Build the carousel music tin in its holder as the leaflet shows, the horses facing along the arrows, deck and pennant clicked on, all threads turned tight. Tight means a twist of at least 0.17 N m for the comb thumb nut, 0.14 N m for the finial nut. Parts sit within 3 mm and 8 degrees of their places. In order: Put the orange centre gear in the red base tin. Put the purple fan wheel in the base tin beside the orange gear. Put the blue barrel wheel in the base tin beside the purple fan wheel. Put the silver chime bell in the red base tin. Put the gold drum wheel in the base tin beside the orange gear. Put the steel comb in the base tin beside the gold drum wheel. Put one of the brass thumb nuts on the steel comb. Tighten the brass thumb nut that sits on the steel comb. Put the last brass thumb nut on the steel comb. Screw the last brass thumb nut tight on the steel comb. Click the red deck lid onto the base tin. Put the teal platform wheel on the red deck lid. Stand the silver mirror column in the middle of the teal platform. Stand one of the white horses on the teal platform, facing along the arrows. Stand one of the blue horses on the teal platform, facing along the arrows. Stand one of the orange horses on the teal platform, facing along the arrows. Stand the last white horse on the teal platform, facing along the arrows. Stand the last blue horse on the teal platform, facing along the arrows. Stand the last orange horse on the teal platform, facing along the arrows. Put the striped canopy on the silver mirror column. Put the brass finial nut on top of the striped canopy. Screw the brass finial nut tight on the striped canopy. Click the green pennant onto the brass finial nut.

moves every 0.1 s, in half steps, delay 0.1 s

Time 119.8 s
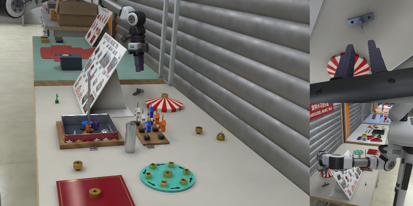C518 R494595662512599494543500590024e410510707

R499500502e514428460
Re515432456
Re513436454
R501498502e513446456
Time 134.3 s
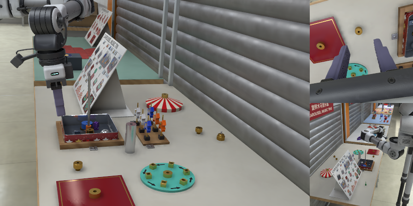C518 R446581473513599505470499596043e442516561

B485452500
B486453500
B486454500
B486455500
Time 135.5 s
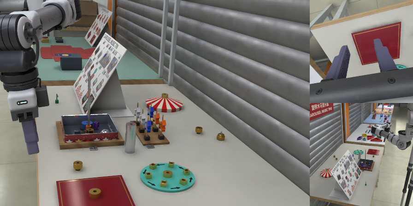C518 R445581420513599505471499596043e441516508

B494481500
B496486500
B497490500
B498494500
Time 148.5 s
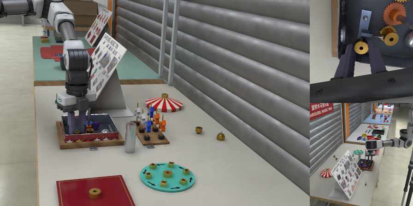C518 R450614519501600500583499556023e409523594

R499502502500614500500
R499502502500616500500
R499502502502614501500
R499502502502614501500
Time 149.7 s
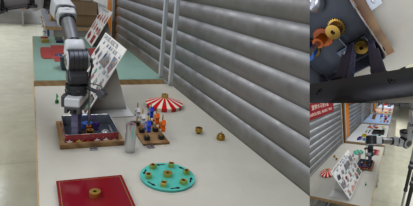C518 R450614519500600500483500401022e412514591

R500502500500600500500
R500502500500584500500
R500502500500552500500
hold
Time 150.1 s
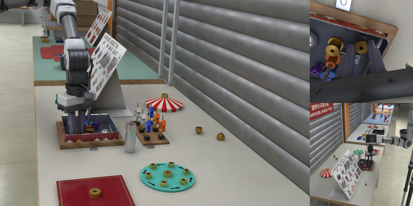C518 R450614519500600500427501431022e413511590

hold
hold
R500502500500500500510
R500502500500500500507
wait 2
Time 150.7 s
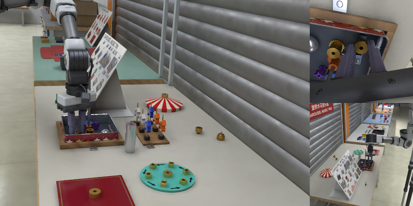C518 R450614519500600500424501435024e413511589

hold
hold
R501496498
R501488498
R501486498500484500500
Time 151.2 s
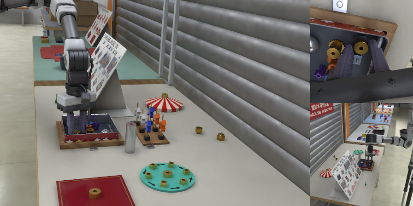C518 R450614519500600500424501435029e413511589

R500490500500456500500
R500498500500424500500
R500500500500402500500
R500500500500392500500
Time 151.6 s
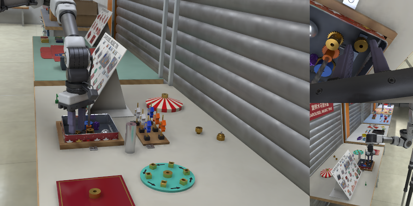C518 R450612519500600500452501412029e412510590

R500500500500388500500
R502500499501388498500e495514509
R502500499501388498500
R500500500500388500500
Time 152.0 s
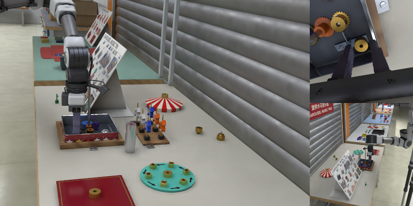C518 R450612519501600501527500404029e412512591

R500500500498386499500
R502500499498386499500
R502500499500388500500
R500500500500388500500
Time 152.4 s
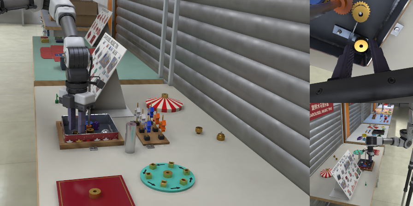C518 R450612518501600500587499450029e411515592

R500500500500388500500
R500500500500388500500e496518505
R500500500500388500500
R500502500500388500500
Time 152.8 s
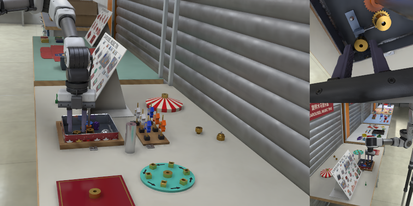C518 R450612519501600500594499534029e410518593

R500502500500388500500
R500500500500386500500
R500500500500386500500
R500500500500388500500e494524507
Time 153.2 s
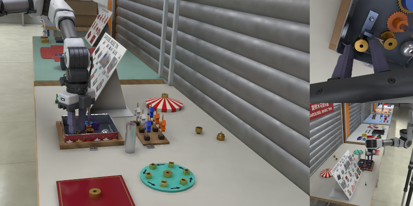C518 R450612519501600500551499586029e410520594

R500500500500388500500
R502500499501388498500
R502500499500388500500
R502500499500394500500
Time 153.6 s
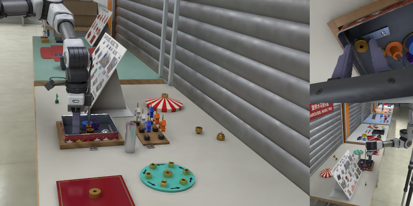C518 R450612519501600500477500597029e409524595

R500502500500406500500
R502506499501432498500
R504512499501466498500
R502514499
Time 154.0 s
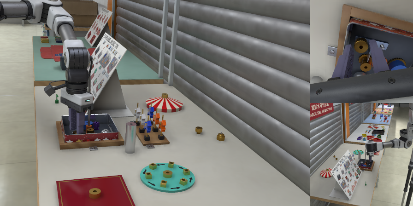C518 R450613519501600501428500569029e408527595

hold
hold
hold
R499502498500500500471
hold
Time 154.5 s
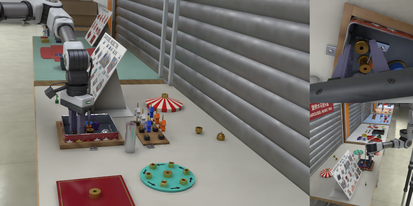C518 R450614519501600501427500568029e408528595

hold
hold
hold
hold
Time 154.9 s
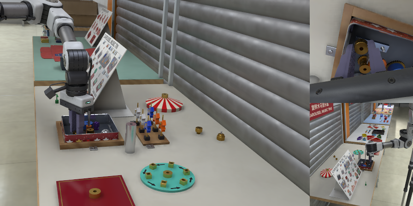C518 R450614519501600501426500568022e408528595

R501502498498518499500
R501502498498548501500
R501502498499578502500
R501502498500598500500
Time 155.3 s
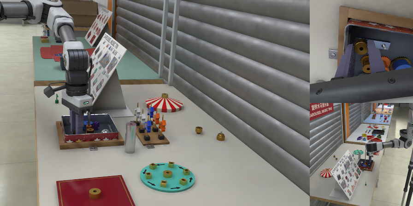C518 R450614519500600500441500581022e408528595

R501502498500608500500
R501502498500614500500
R501502498500614500500
R501502498500614500500
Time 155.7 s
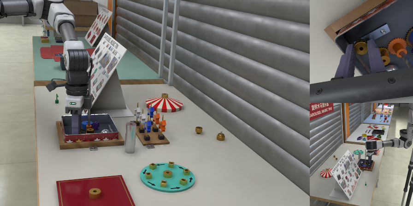C518 R450614519500600501511499599022e409524594

R501502498500614500500
R501502498500616500500
R501502498500616500500
R501502498498614499500
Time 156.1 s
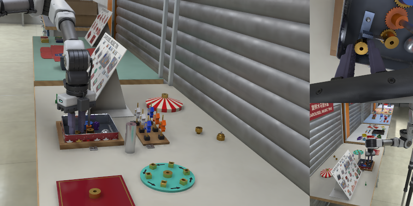C518 R450614519501600501577499563022e411520593

R501502498498614499500
R501502498500614500500
R501502498500614500500
R501502498500614500500
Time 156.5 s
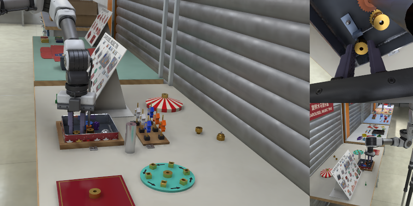C518 R450614519501600500600499491022e411516592

R501502498500614500500
R499502498500614500500
R499502498500614500500
R499502498500614500500
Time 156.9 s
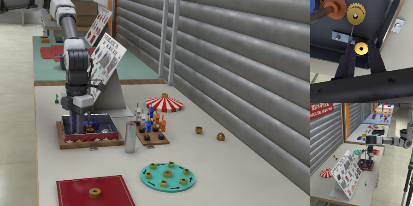C518 R450614519501600500557500418022e412513590

R499502498500612500500
R499502498500612500500
R498502499500614500500
R498502499500614500500
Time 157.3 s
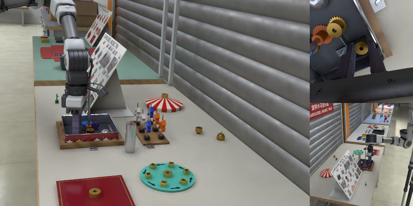C518 R450614519501600500493500400022e413511590

R498502499500606500500
R498502499500594500500
R498500499502568501500
R498500499502534501500
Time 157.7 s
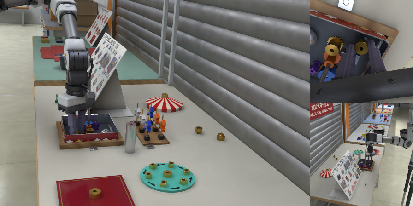C518 R450614518501600500430500428022e413509589

R500500500500510500500
hold
hold
R500500500500500500510
R500500500500500500507
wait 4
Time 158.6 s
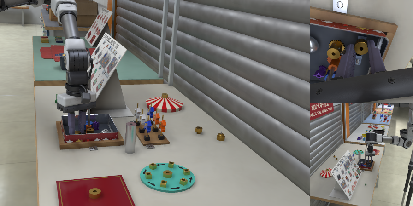C518 R450614518501600500425501434022e414509588

hold
hold
hold
R500492500
R500486500500496500500
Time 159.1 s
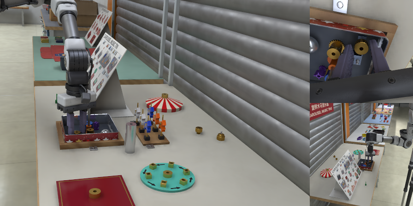C518 R450614518501600500425501434029e414509588

R500488500500470500500
R500494500500440500500
R500500500500412500500
R500500500500396500500
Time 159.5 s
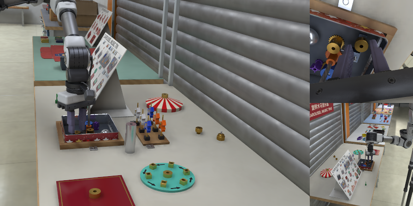C518 R450612518501600500439501421029e413508589

R500500500500390500500
R500500500500388500500
R502500499500388500500e498514506
R501500498500386500500
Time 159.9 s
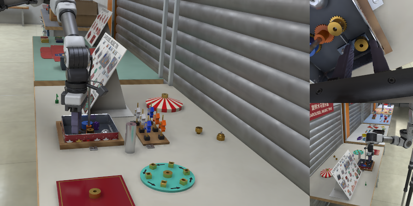C518 R450612519501600500507500400029e413509589

R500500500500388500500
R502500499501388498500
R502500499501388498500
R500500500500388500500
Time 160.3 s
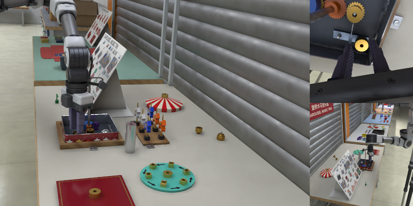C518 R450612519500600501575500434029e412511590

R500500500498388499500
R500500500498386499500
R500502500500386500500e496516507
R500500500500388500500
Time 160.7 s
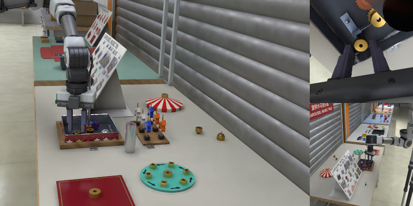C518 R450612518501600500600499506029e412513591

R500500500500388500500
R500500500500388500500
R500500500500388500500
R500500500500388500500
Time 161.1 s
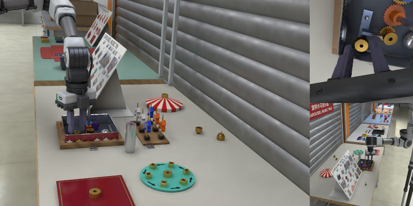C518 R450612519501600500567500574029e411516592

R500500500500388500500
R500500500500388500500e496518505
R502500499500388500500
R502502499500388500500
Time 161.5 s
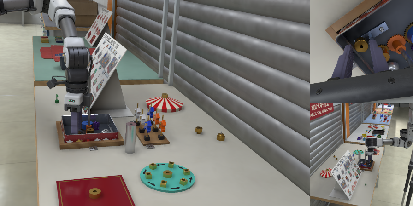C518 R450612519501600500496500600029e410518593

R500502500500400500500
R501504498500418500500
R502508499501450498500
R502512499
